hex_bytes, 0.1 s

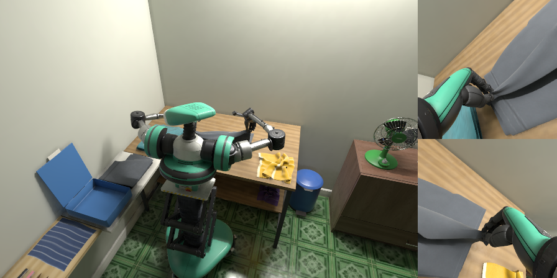R 259 1085 1493, -3 100 -7, 37 8 93, 0, tips 15 40 124, 20 52 126, 4 51 125, -12 47 122, -28 49 110. L -155 1147 1578, -3 100 -8, -35 -8 -93, 1, tips 16 -38 125, 22 -53 127, 5 -54 126, -13 -47 122, -28 -49 109. Base. Camera 1238, -2 61 79, 100 3 0

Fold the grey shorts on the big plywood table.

7FF8628557F68087FFFFF8008008008008008008008008008008008008008008008017D282880C7F87FFFFF800800800800800800800800800800800800800800800800800800
